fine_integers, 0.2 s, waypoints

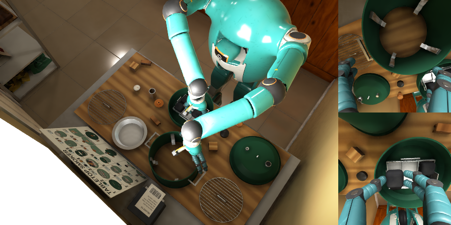R 452 71 994, -1 0 -100, 6 -100 0, 36, tips 0 -26 145, 12 27 146, -12 27 147. L 616 184 1043, -1 1 -100, -33 -94 -1, 126, tips 0 88 137, 12 -87 138, -12 -87 139. Base. Camera 863 375 2087, -27 -33 -90, -68 73 -6
45227,7054,99390,-31385,-872,186,3603,0,-2643,14515,1152,2688,14639,-1152,2652,14653,61642,18417,104313,-30901,5223,148,12610,0,8823,13689,1151,-8715,13811,-1151,-8684,13867,0,0,0

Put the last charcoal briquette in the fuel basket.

45680,6935,97558,-31511,-872,131,2146,0,-1375,14171,1152,1745,14443,-1152,1598,14385,61649,18391,104285,-30899,5223,149,12610,0,8804,13704,1152,-8667,13868,-1151,-8690,13860,1,-4,0
